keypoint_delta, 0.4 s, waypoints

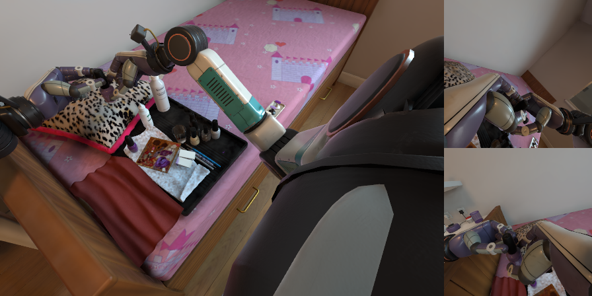R -266 323 407, -65 58 -49, -60 0 80, 14, tips 15 23 122, 15 69 123, 6 36 87, -8 31 78, -18 32 70. L -276 286 402, 92 10 37, 37 0 -93, 14, tips 15 -34 121, 22 -62 123, 5 -63 123, -8 -29 64, -17 -31 56. Camera 615, 0 81 59, 100 0 0

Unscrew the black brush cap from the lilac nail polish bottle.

R500499499497501503503501496t500506500i500501500m500500500r500500499l500500501 L500500500494500513504500488t505457472i498527489m500525487r500500498l501500501
